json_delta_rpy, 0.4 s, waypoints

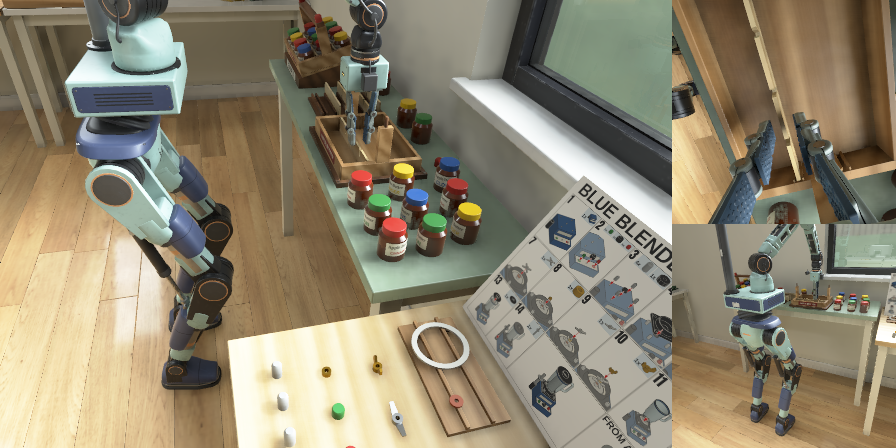R 510 -126 874, 1 0 -100, 100 7 1, 25. Base. Camera 243 -1146 1395, 17 78 -60, 98 -18 4

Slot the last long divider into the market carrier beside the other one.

{"arm": {"position": {"x": 40.6, "y": 76.2, "z": 41.4}, "rotation": {"roll": 0.2, "pitch": 0.3, "yaw": -0.1}}}
